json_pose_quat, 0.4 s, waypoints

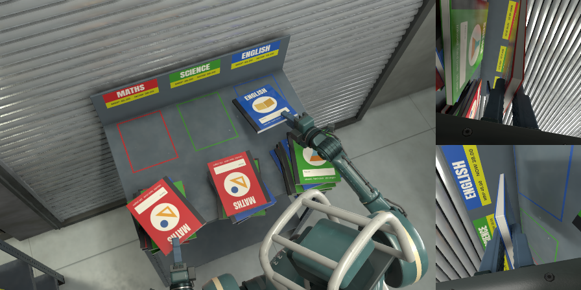R 586 -225 1023, 91 23 -35, -34 -7 -94, 12. L 310 265 1029, 97 -22 -1, 1 -1 100, 12. Base. Camera -15 287 2302, 41 -18 -90, -37 -93 2
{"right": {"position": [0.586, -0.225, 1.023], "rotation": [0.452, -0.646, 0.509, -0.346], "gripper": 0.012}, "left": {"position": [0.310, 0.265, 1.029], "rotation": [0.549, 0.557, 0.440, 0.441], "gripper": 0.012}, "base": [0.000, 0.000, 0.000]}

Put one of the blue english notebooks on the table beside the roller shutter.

{"right": {"position": [0.659, -0.268, 1.001], "rotation": [0.403, -0.626, 0.593, -0.306], "gripper": 0.000}, "left": {"rotation": [0.551, 0.555, 0.438, 0.443], "gripper": 0.000}}
